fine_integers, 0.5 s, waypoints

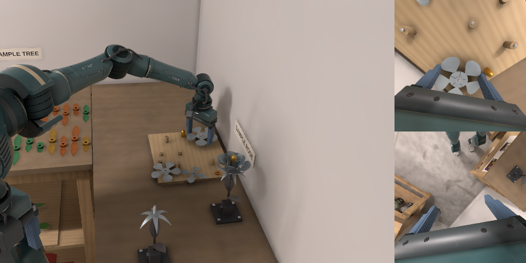R 387 -153 1241, 0 0 -100, 0 100 0, 110. L 281 733 944, 0 0 -100, -97 22 0, 87. Base. Camera 826 -404 1800, -37 75 -55, 88 48 6
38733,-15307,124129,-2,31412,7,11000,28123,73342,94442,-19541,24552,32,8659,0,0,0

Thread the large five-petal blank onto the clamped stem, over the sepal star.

38731,-15303,124132,-1,31412,6,11000,29280,69115,99557,-19894,24346,109,7801,13,-19,2
